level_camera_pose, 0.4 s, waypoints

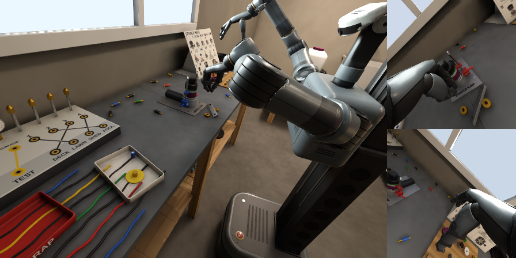R 226 148 1073, 0 100 0, -95 0 31, 96, tips 17 -13 122, 29 106 123, 6 107 125, -18 107 121. L 119 320 795, -4 100 2, 89 4 -45, 0, tips 17 -39 124, 24 -52 125, 6 -52 124, -13 -40 67. Base. Camera 442, 8 57 82, 99 -13 0
R556537518500600500405500531096t500500500i500500500m500500500r500500500 L530580449496600502589504455000t500500500i500500500m500500500r500500500 B500500500

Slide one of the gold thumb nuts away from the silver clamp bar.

L535580451490599499580508440046t500523500i503474501m500474500
